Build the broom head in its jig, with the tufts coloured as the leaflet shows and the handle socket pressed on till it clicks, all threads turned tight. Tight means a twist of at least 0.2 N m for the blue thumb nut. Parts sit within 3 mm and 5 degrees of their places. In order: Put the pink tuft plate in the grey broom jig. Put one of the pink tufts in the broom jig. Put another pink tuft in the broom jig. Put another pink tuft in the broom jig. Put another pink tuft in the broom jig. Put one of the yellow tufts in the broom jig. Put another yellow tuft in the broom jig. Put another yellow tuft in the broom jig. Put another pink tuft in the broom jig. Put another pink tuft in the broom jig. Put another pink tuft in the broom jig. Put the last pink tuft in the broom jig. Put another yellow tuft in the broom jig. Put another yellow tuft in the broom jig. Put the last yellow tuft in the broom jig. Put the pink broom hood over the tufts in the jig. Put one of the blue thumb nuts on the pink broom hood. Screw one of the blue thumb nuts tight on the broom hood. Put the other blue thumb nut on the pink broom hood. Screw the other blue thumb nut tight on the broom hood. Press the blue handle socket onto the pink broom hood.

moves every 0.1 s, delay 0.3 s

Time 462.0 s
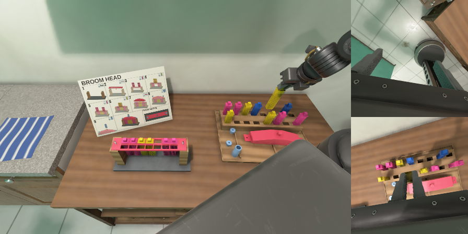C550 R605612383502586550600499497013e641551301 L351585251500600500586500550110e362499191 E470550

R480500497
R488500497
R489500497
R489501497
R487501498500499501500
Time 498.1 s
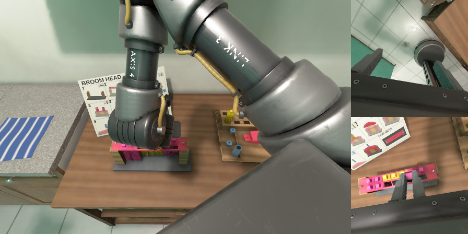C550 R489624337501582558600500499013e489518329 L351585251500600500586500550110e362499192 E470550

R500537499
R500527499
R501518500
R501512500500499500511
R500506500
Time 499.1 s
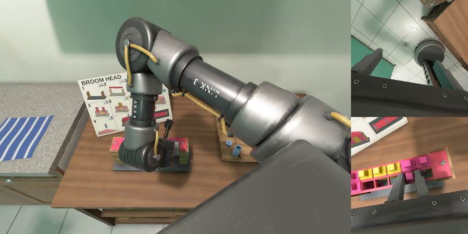C550 R489649337500582558600500500024e485544332 L351585251500600500586500550110e362499191 E470550

R504485502500501500507
R514481506499501500500
R525481511
R538488518499500500500
R546497522498500500500e545502535
R550502523e558509542
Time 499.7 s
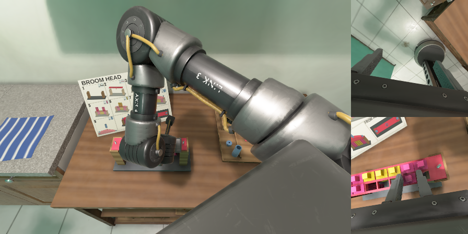C550 R492644339501582557600500499031e487538334 L351585251500600500587500550110e363499192 E470550

R551502524498500500500e572512541
R550502523e583509537
R550501522499500500500
R550501522499501500500
R551501522499501500500
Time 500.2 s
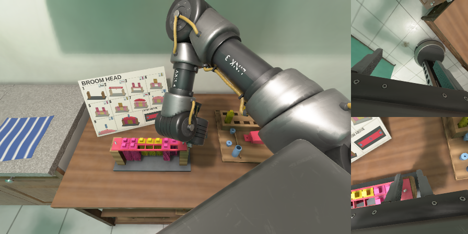C550 R515642350501584555600500499031e514539352 L351585251500600500587500550110e362499191 E470550

R552501521499500500500
R552501520498500501500
R551501518
R549501517499500501500e604524443
R550501516499500500500e587529436
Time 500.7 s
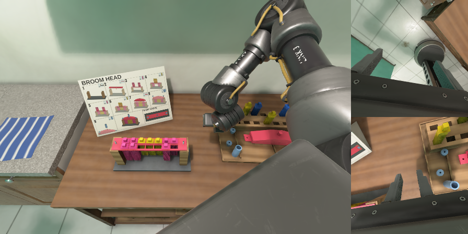C550 R542642362501585553600499498031e572541359 L351585251500600500587500550110e362499191 E470550

R552501516499500500500e570523435
R553500515499500500500e552514440
R553500514499499500500e538509448
R554501513498499500500
R554501512498500500500
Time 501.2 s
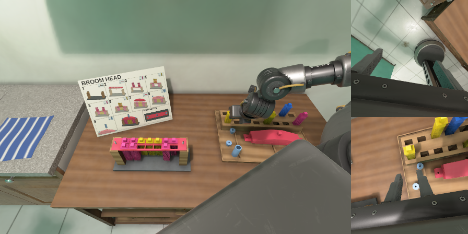C550 R569643371501586550600500497031e624553330 L351585251500600500586500550110e362499192 E470550

R553501511
R553501510499500500500
R553501509e509503476
R554501508499501500500e508504479
R554502507498501500500e505503486
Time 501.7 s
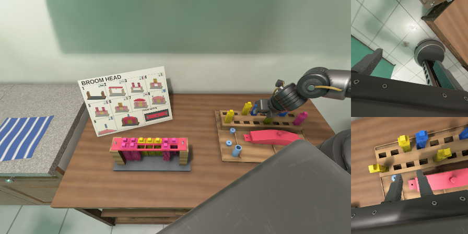C550 R598644378501588548600500498031e639556307 L351585251500600500586500550110e362499191 E470550

R554501507e503501491
R554501506499500499500e502499494
R554501506499500499500e500498500
R553501507499501500500e498499506
R552502507498501500500e495499511
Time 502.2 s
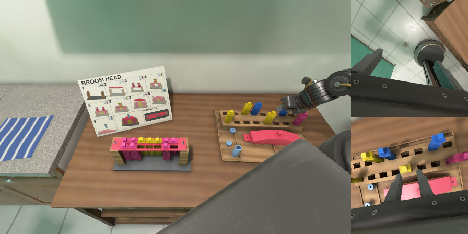C550 R627644383501589545600501497031e643557297 L351585251500600500586500550110e362499192 E470550

R544505505
R533509504
R520512502
R508511501
R502507500
